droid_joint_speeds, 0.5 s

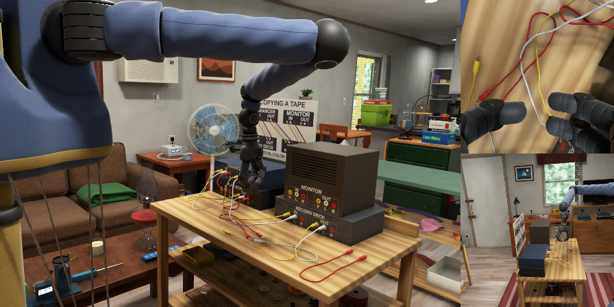R joints 91 49 -109 114 -72 -12 146, 685 -285 957, 9 -3 -100, 99 13 9, 22, tips 0 -23 159, 15 21 160, -15 21 160. Torso joints 836. Base. Camera -413 -1041 1319, 77 61 -18, 62 -78 3

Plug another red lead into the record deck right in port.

[-0.18, 0.24, 0.05, -0.09, 0.03, 0.18, 0.61, 0.85, 0.000, 0.000, 0.000, 0.000, 0.000, 0.000, 0.000, 0.000, 0.000, 0.000, 0.000, 0.000, 0.000]
